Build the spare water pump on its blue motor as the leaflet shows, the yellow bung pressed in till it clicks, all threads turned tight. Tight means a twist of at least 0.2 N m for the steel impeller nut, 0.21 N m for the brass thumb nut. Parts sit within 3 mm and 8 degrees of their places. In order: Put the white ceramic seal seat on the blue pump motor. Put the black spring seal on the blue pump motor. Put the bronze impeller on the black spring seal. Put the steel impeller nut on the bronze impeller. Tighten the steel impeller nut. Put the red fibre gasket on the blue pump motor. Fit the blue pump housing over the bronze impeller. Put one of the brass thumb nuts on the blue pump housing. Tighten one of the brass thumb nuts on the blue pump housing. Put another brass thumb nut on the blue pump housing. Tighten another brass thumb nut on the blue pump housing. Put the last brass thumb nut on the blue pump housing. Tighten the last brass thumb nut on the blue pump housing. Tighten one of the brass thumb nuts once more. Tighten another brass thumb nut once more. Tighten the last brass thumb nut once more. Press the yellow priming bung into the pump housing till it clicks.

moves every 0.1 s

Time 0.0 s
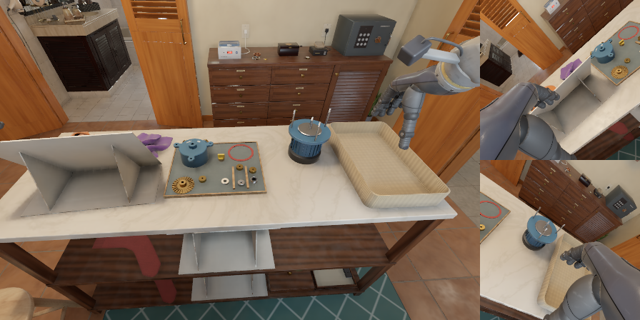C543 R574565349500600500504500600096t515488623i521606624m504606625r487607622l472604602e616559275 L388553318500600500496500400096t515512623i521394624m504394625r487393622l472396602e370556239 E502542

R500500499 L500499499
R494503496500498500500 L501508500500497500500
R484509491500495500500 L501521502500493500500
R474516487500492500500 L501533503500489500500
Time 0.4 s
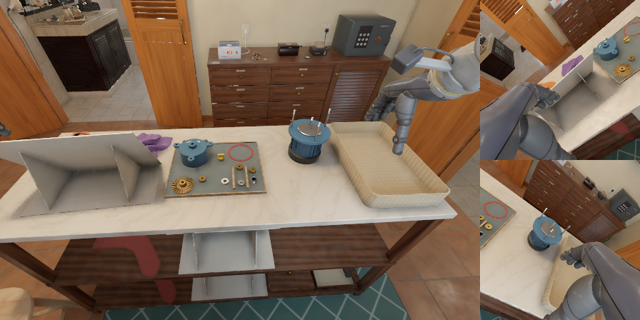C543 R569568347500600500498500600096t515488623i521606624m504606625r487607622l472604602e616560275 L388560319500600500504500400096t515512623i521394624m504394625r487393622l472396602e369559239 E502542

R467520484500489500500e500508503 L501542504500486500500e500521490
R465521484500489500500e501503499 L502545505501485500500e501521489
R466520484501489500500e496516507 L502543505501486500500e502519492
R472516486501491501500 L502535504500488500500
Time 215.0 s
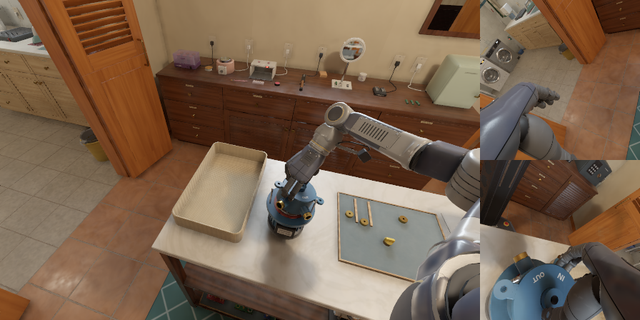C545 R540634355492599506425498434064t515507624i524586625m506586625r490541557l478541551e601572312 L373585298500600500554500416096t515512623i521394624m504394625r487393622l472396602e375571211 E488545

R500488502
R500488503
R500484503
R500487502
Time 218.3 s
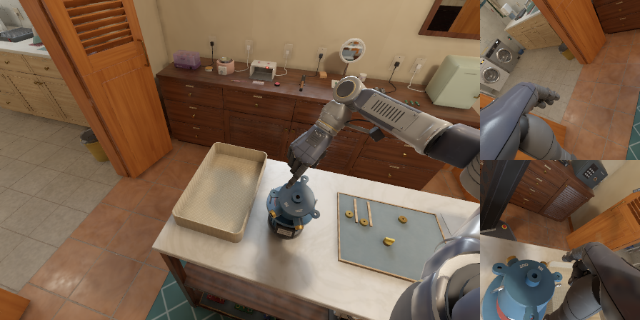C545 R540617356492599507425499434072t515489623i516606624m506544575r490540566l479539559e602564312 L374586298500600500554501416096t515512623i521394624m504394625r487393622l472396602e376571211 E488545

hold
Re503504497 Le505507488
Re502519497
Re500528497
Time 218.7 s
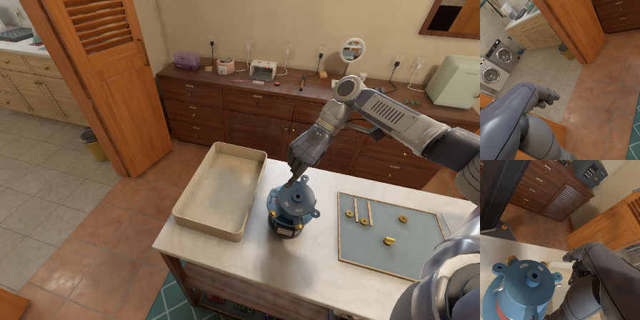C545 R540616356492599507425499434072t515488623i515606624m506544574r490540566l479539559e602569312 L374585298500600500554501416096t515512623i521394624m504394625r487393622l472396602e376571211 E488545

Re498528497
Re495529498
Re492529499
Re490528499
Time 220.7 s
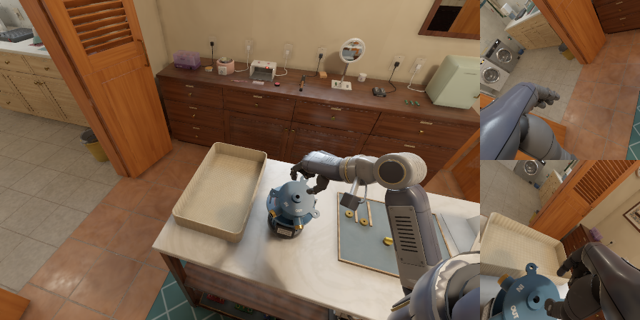C545 R539618348485596523434473570026t516518624i516575626m507543574r490540566l479539559e584629268 L374586298500600500554501416096t515512623i521394624m504394625r487393622l472396602e375571212 E488545

R499503495504534504500e441526470
R500503496504531503500e434520474
R500502498504527502500e426514477
R500503499503523501500
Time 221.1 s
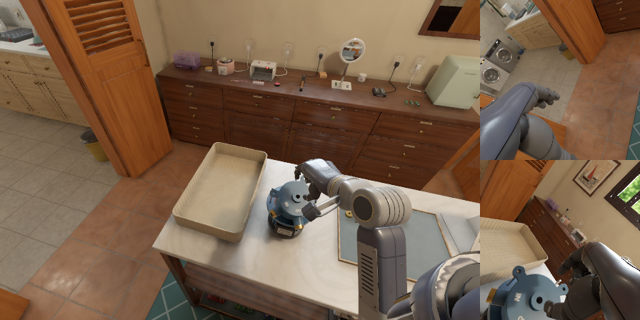C545 R539618346493593536475464590028t515517625i515576626m506544574r490540566l478539560e557638257 L374586298500600500554501416096t515512623i521394624m504394625r487393622l472396602e376571212 E488545

R500507499502519501500e416495472
R501511498502514500500e422486468
R501515499500507499500e442484470
R501516501e463486476
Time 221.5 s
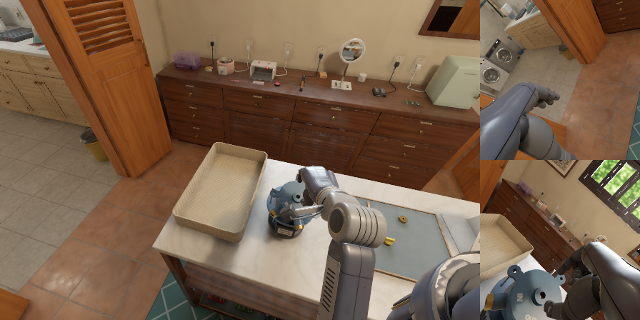C545 R539621345500592539496461592028t515517625i515576626m506544574r490540566l478539560e530635247 L374586298500600500554501416096t515512623i521394624m504394625r487393622l472396602e376571212 E488545

R501511503
hold
R500502503
hold
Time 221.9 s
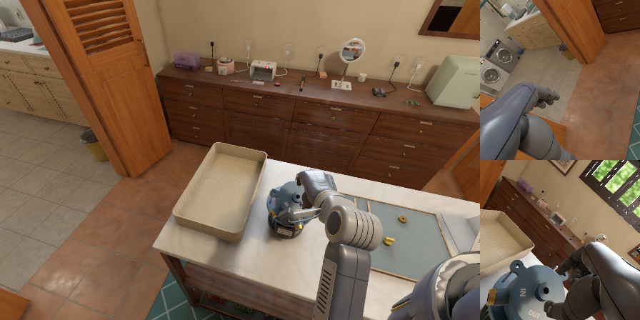C545 R539624345500592539495461592028t515517625i515576626m506544574r490540566l478539560e527634246 L374585298499600500554501416096t515512623i521394624m504394625r487393622l472396602e376571212 E488545

hold
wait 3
R501501503
hold
hold
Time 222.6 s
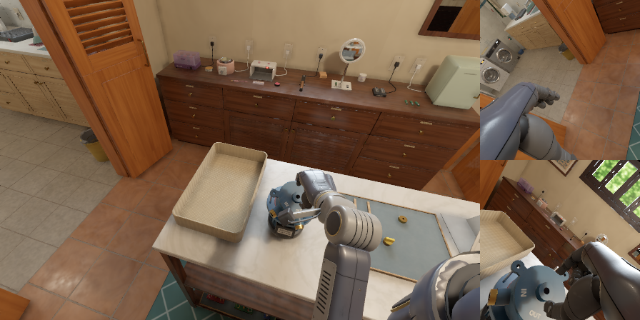C545 R539623345500592539495461592028t515517625i515576626m506544574r490540566l478539560e527634246 L374586298500600500554501416096t515512623i521394624m504394625r487393622l472396602e376571212 E488545

R500502503
R500508506
R501515509
R501518510
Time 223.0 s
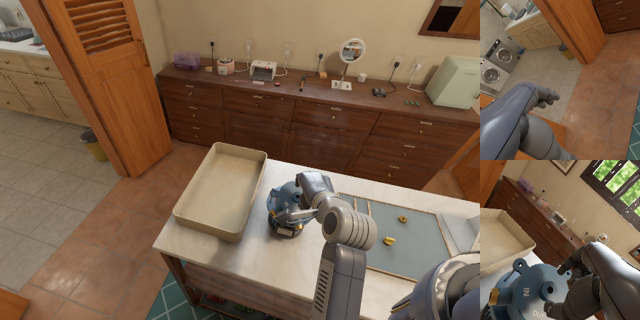C545 R539627346500592539495461592028t515517625i515576626m506544574r490540566l478539560e526634245 L374586298500600500554501416096t515512623i521394624m504394625r487393622l472396602e376571212 E488545

R501516509
R500512507
R500509506
R500508505
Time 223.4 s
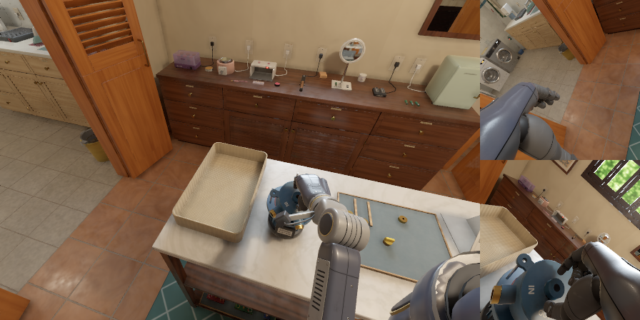C545 R539632348500592539495461592028t515517625i515576626m506544574r490540566l478539560e525633244 L374586298500600500554501416096t515512623i521394624m504394625r487393622l472396602e376571212 E488545

R501508505
hold
R501503503
hold
Rt499506500i499494500
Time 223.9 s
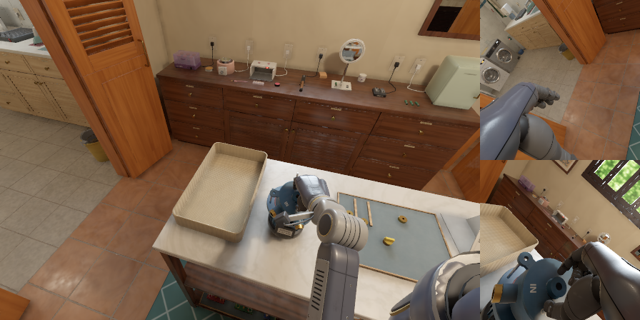C545 R539633349500592539495461592028t516517624i515576626m506544574r490540566l478539560e525633244 L374586298500600500554501416096t515512623i521394624m504394625r487393622l472396602e376571212 E488545

hold
Rt500506500i500494500
Rt500506500i500493500
Rt500505500i500493500
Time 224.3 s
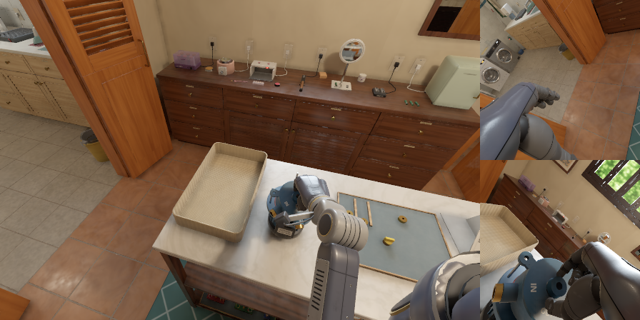C545 R539633349500592539495462592020t515521625i515569626m506543574r490540566l478539560e525633244 L374586298500600500554501416096t515512623i521394624m504394625r487393622l472396602e376571213 E488545

Rt500506500i500498500
Rt500506499i500499499
Rt500507499
hold
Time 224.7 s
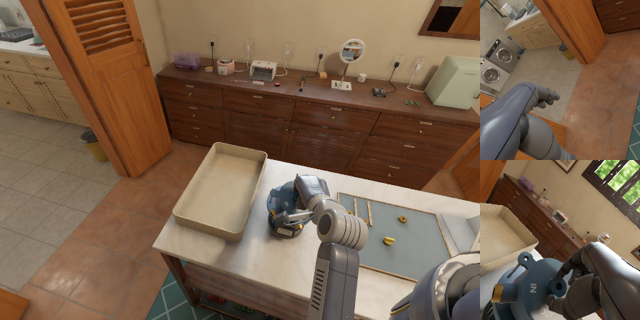C545 R539633349500592539495461592015t515527624i515569626m506543574r490540566l478539560e525633244 L374586298500600500554501416096t515512623i521394624m504394625r487393622l472396602e376571212 E488545

Rt500502500
Rt502516496i503482495m500500498r500500498l501500499
Rt504532487i506466486m500500497r500500497l501500497
Rt506543477i509456476m500500497r500500497
Rm500500497r500500497l501500497
Rt505543478m500500497r500500497
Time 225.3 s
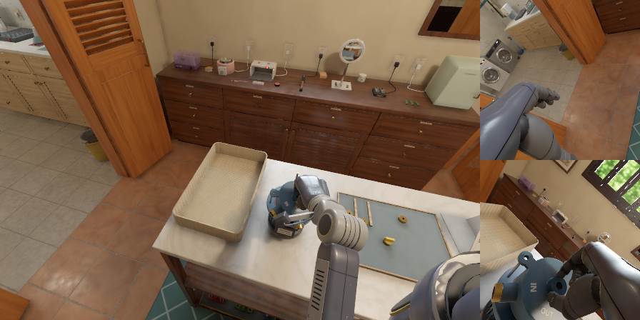C545 R539633349500592539495461592010t516530624i515567625m506544570r490540562l479539556e525633243 L374585298500600500554501416096t515512623i521394624m504394625r487393622l472396602e376571212 E488545

R500502504t505542478m500500497r500500497l501500498
Ri509456476m500500497r500500497l500500498
hold
Rm500500497r500501497l500500498
hold
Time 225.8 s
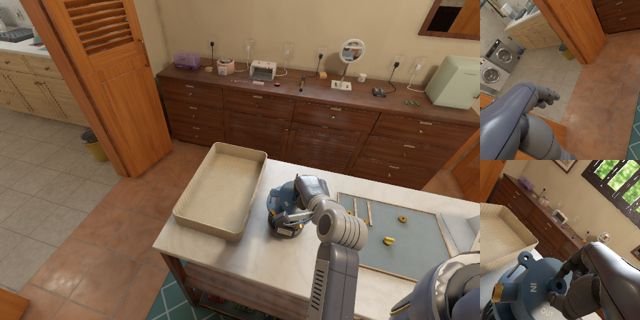C545 R539633349500592539495461592010t516530624i515567625m507544566r490540559l479539554e525633244 L374585298500600500554501416096t515512623i521394624m504394625r487393622l472396602e376571213 E488545

Rm500500497l500501498
R500501504
R500500505499499500500m500501498r499501499l500501499
R500499506498499500500
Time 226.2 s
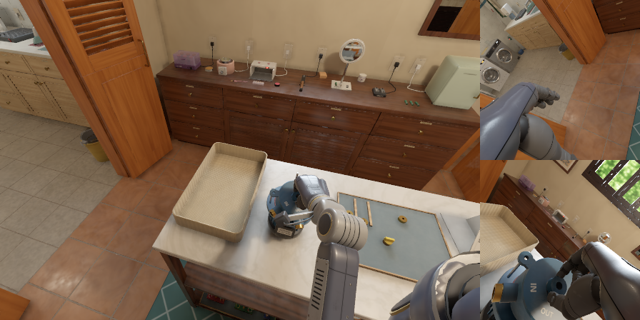C545 R539633349500593538495462592011t516530624i515567625m507544563r490541557l479540552e526633244 L374585298500600500554501416096t515512623i521394624m504394625r487393622l472396602e376571212 E488545

R501498507498499500500
R501497506498499500500r500501499l500501499
R501496505498498500500
R501496504498499500500
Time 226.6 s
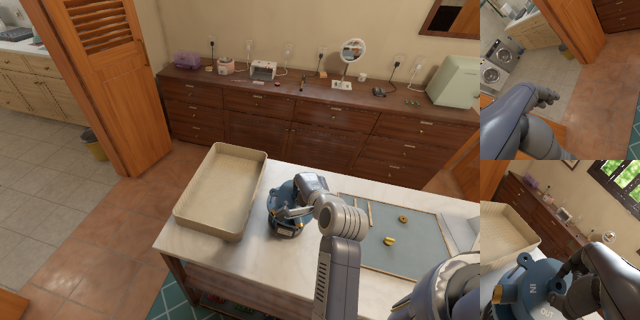C545 R539633350500594534493466594011t516530624i515566625m507545563r490542556l478541551e532636247 L374585298500600500554501416096t515512623i521394624m504394625r487393622l472396602e376571212 E488545

hold
hold
hold
hold
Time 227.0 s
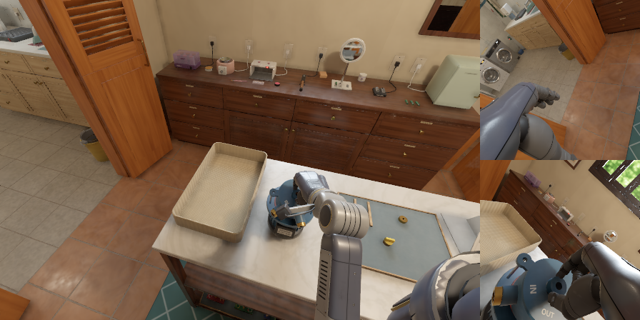C545 R539632350500594533493467594011t515530624i515567625m507545563r490542556l478541551e534636248 L374585298500600500554501416096t515512623i521394624m504394625r487393622l472396602e376571211 E488545

R500493505499498500500
R500492507497498500500
R501493506495498500500
R502494505494498500500e573498526
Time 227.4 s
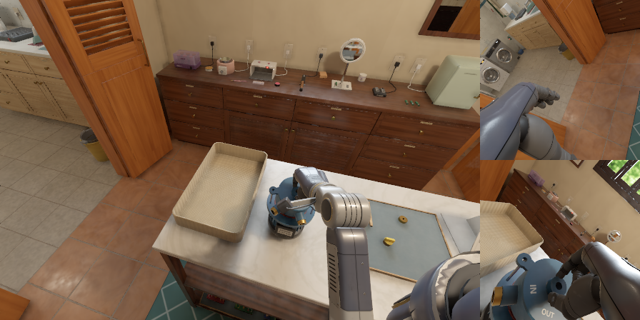C545 R539630352499596529491471595011t515530624i515567625m507545563r490542556l478541551e551638255 L374585298500600500554501416096t515512623i521394624m504394625r487393622l472396602e376571212 E488545

R502495505493498500500e569490530
R501492506493498500500e552486533
R501490507493497499500e536486535
R500492508493497499500e527487534
